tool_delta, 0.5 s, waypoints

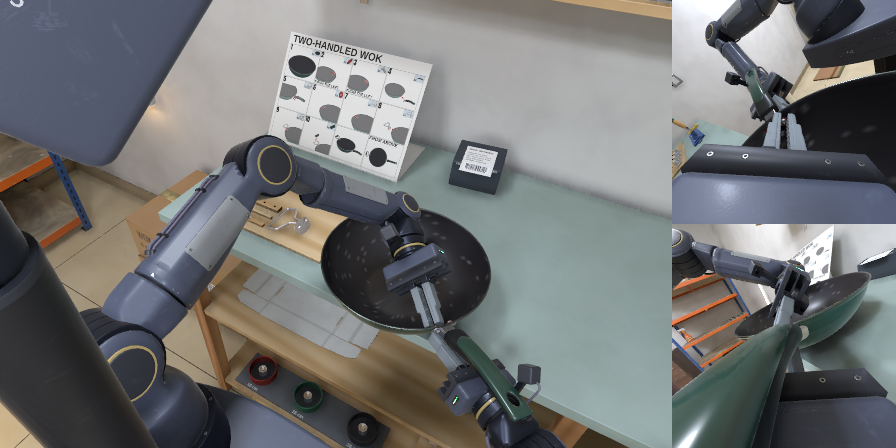R 177 679 458, -45 3 89, 85 32 42, 7. L 167 661 487, 20 25 -95, -77 63 1, 8. Base. Camera 746, 0 67 74, 100 0 0

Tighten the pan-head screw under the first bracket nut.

R502499504500501501497 L498505505484501618498 B500500500
